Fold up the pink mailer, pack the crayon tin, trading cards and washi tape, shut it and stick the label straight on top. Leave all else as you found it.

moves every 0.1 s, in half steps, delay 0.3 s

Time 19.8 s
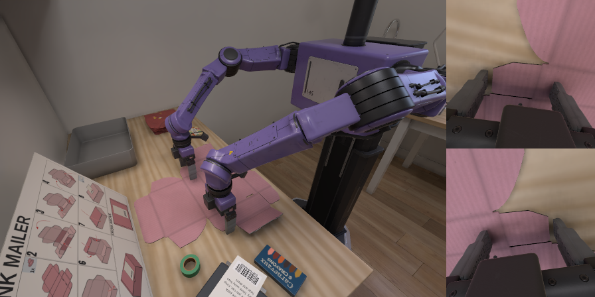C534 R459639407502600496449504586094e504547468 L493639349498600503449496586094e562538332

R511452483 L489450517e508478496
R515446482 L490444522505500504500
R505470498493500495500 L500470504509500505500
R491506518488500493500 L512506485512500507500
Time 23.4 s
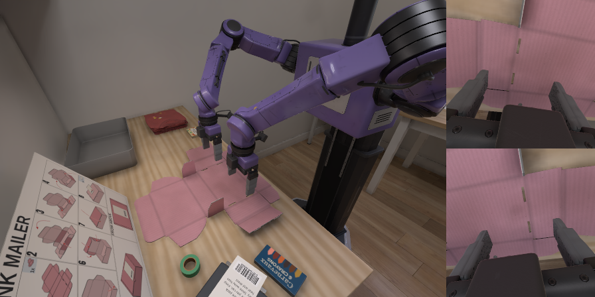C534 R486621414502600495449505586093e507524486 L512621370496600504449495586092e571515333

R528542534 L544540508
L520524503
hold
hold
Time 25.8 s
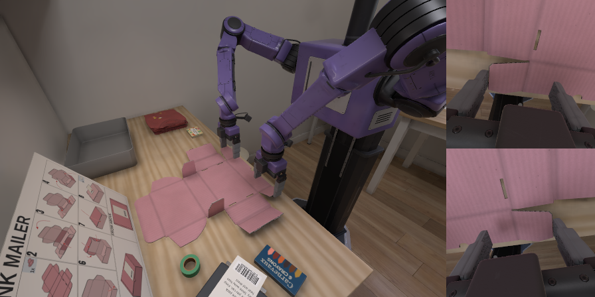C534 R502632430503600495449506586093e508524496 L533632376497600505449494586092e571512336

R515464476486500493500 L486466525514500509500e523494479
R519448473488500493487 L483448528512500509488
R524444464 L478444537
R530452454491500495477 L472450545509500505475
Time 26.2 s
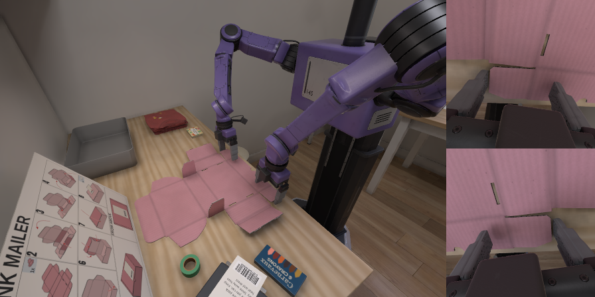C534 R500636431508599486449516585093e507529502 L533636375492599514450484585092e573515331

R525470456499500497500 L471468543502500501500
R522478457504500501486 L472476541497500497486
R527490457507500505500 L473490543493500495500
R529502457505500504488e494490442 L476504547495500496487
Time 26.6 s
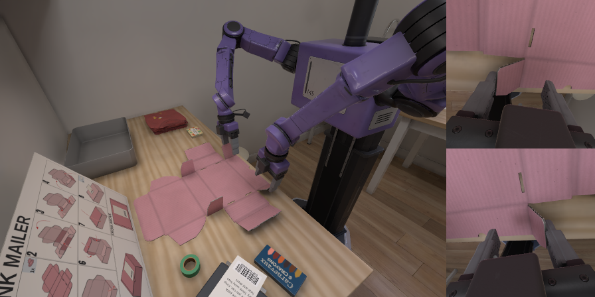C534 R504628426511598482450521584066e509526504 L531628380489598518450479584066e576512329

R528518459500500500500e490508452 L475520544500500500500
R524532460495500496493e487522461 L474532541505500504493
R520548463e486530458 L475548538e460536526
R519558466e485532454 L479558533
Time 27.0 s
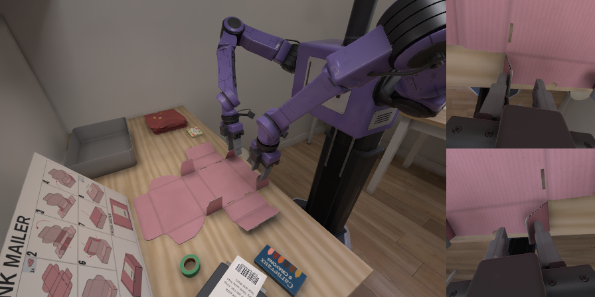C534 R508626419509598484450518584040e508523495 L527626387491598515450482584040e572512336

R515552476e489528462 L487554523
R509534488499500502507 L494534511500500500507
R499484504 L503484497
R490446520502500505505 L509440486498502499500
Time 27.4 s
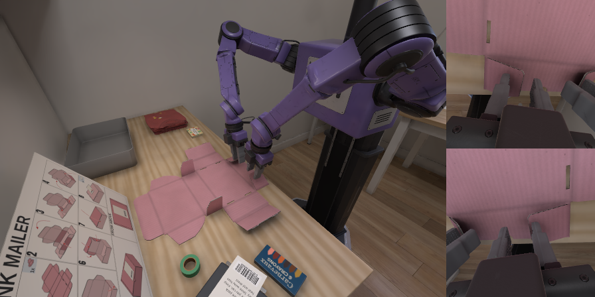C534 R511632413511598483450520584033e506527488 L523632394490598517450480584033e565517341

R481418546502502518500e530432556 L507416486496506500500
R474410569501504537500e546408564 L507414494492514504500
R473436588500506558500e558402551 L506434502483534511500e527460502
R474464593498506568500e555416531 L501454509474556518497e515464523
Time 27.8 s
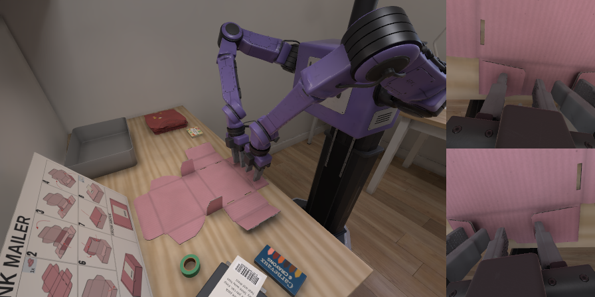C534 R512634412510598483450520584042e506526487 L522635395490598517450480584040e565517342

R482486566498504552500e536446511 L500478513465576525500e502468541
Re518472503 L497492514461588530500e496468556
L496502516458594533500e493470564
R499500504500500504500 L496504516458596533496e494474566
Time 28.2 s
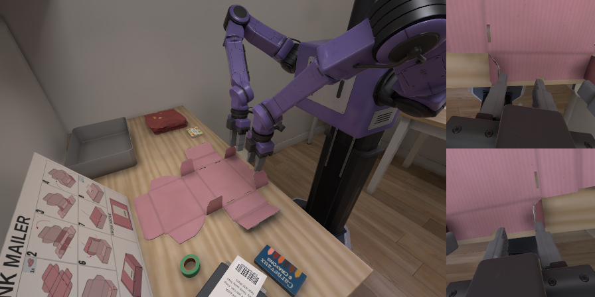C534 R508622425483597483449506586042e514512496 L523621394487598511465485592037e570510341

L497504518458596533500e494480562
L499502521458596533500e495486554
L498504523458596533500e493494542
L498502523458594533497e491500531
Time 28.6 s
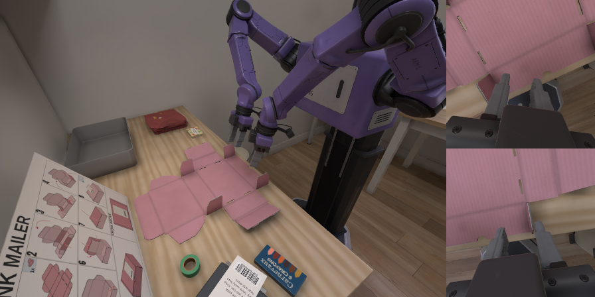C534 R506621429471594483449500586042e516508496 L523620396472596499516505599033e569505350

L498502523462584528500
L499500519469570525500
L500500513481544516500
L500500506
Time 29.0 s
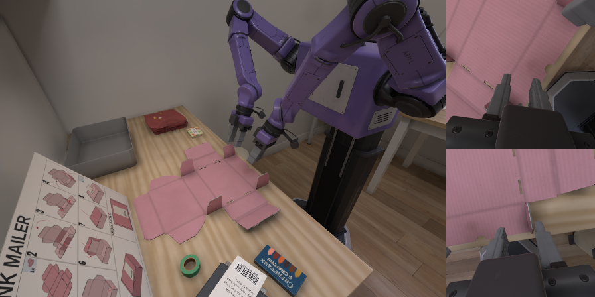C534 R506621429470594483449500586042e516508496 L522621399453588497560534572030e568503358

L499500502497508503500
hold
L500500500
hold
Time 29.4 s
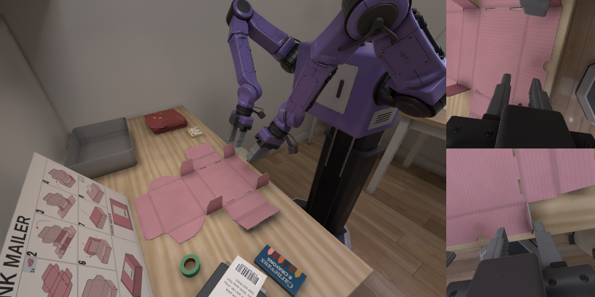C534 R506621429470594483449500586042e516508496 L522621402443582502574550545030e567504359

R492510504500498500492 L501502509495498507500
R476528512 L499508525489498517500e476524542
R467542515500496500487 L499514542482498530500e460546562
R470546512 L499516553478498537500e451564574
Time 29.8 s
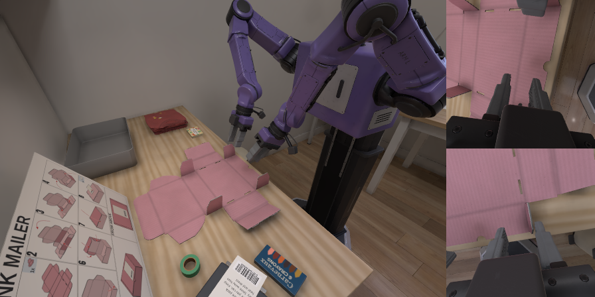C534 R506621429470594483449500586042e516508496 L522621402443582502574550544030e567504359

R480538503 L501512549481498534500e458560567
Le474540546
L503502514
hold
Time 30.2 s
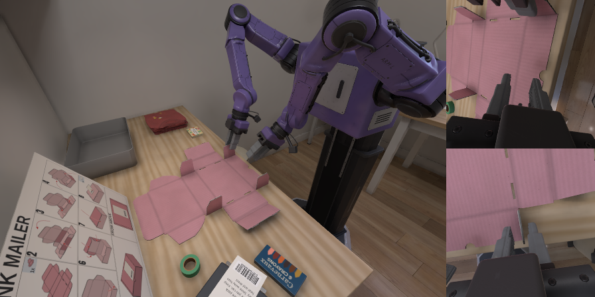C534 R502626431471594482447500585024e514512497 L522623407433574495567563540030e562510367

hold
hold
R500500500500500500476
hold
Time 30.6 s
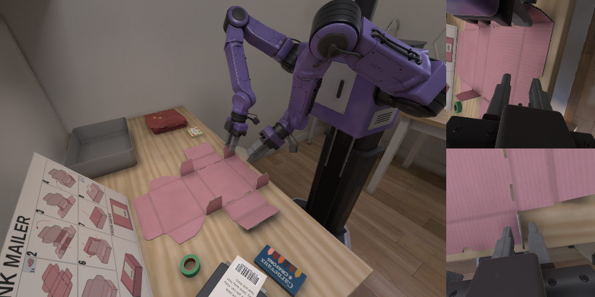C534 R501629431471594482447500585024e512514496 L522624411427567491560571537030e559515373

hold
hold
hold
hold
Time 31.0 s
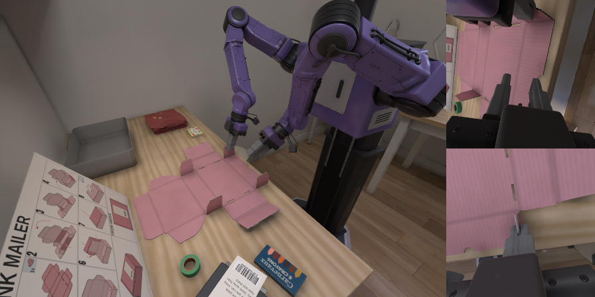C534 R501629431471594482447500585002e512514496 L522624411427567491560571537030e559515373

R494498500507500488500
R489494496515502476500
R484490492524502464500e501490468
R480490486529502455500e486518474
R478490483532500448500
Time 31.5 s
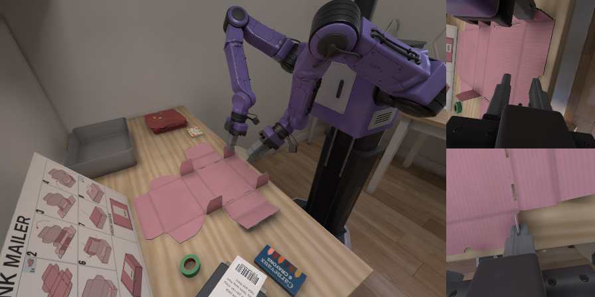C534 R501629431472594483447500585002e512514496 L522624411427567491560571537030e559515373

R478492483532500442500
R480496484532500442500
R480498484532502444500 L498502499
R482500485530500449500 L488510498e489520483
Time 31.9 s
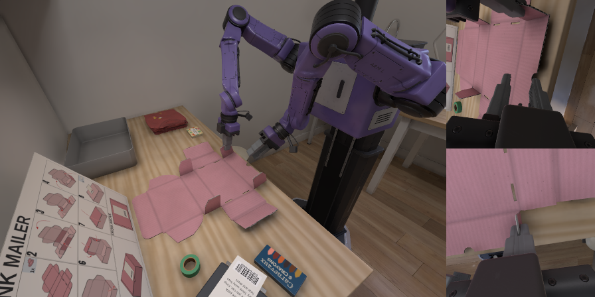C534 R498627429493600498447498585002e511515491 L522624411427567491560571537030e559515373

R484502486526500459500 L478520496e480540467
R491502490517500472500 L463532495e474558456
R496504494510500485500 L458540493e474566456
L460538494e478560462
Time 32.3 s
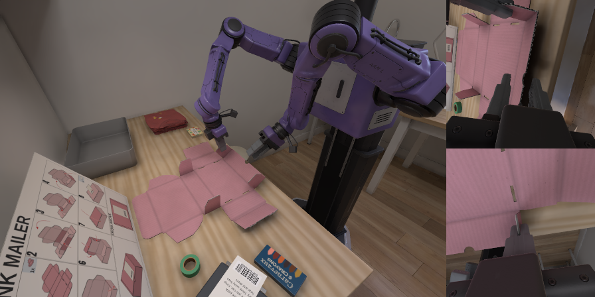C534 R494626427524596515448500585002e507524481 L522624411427567491560571537030e559515373

L470530495e484550468
L480518497e491532478
L490510498500500500470
hold
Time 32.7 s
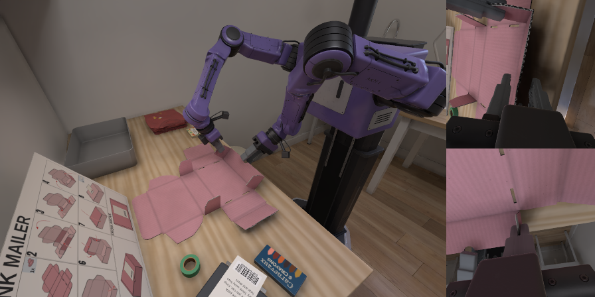C534 R493626425536591522448500585002e506529475 L516630410427567491560571537030e554525366

hold
R499502502
hold
hold
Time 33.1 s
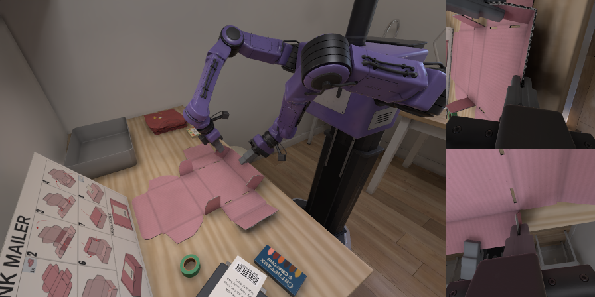C534 R493626425535591522448500585002e506529475 L513632410426567491560571537003e553529363

R499502502501500498524
hold
hold
hold
R494488498
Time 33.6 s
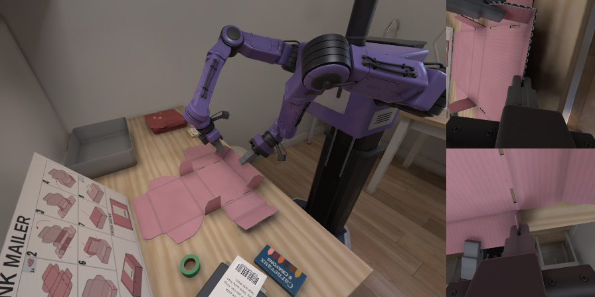C534 R493626425536591522448500585017e506529475 L513632410426567490560572536002e553529364

R486468493
R479456488497492503509 L500502500505500491500
R478458485489478507500e504484512 L497498497514500480500
R475464486479460511514e501486526 L493496495521498467500
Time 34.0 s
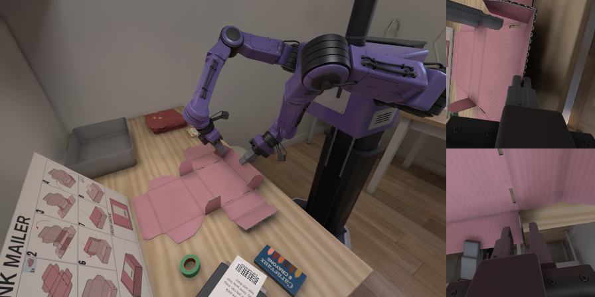C534 R493626425536591522448500585026e505530475 L513632410426566490559572536002e553529364

R471468485469444514500e499488542 L490494492528498455500
R465468480466432517512e500490547 L486494491532498450500
R459472474464426516500 L485494490535498445500
R450482468469422514506 L483496489535498445500
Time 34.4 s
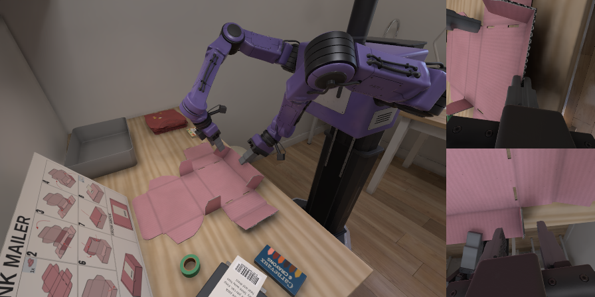C534 R489619423531593521440503580049e506527476 L513631409431572494565565539003e554527360

R440494461474418512500 L483498489535498445500e518504445
R429504454481416510506 L483500489534498449500e512534438
R425512451484414509500 L483502489533498451500
R423516450486414510505 L486504493527498461500
